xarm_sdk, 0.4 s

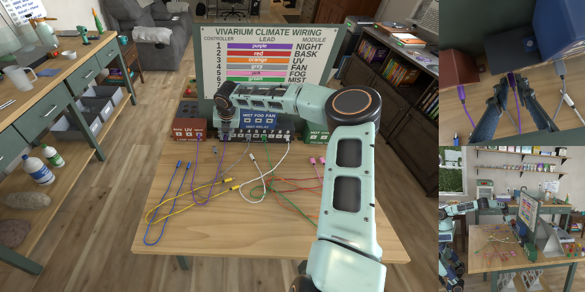R 687 140 63, 37 1 -93, 0 -100 -1, 19. Base. Camera 2 138 668, 72 3 -70, 4 -100 0
arm.set_servo_cartesian([686.6, 140.3, 62.9, -179.6, -21.5, 0.1])
arm.set_gripper_position(116)
base.move(0.0, 0.0, 0.0)

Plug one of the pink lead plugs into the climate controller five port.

arm.set_servo_cartesian([673.6, 131.0, 88.2, -179.6, -21.6, 0.1])
arm.set_gripper_position(171)
base.move(0.3, 0.0, 0.0)
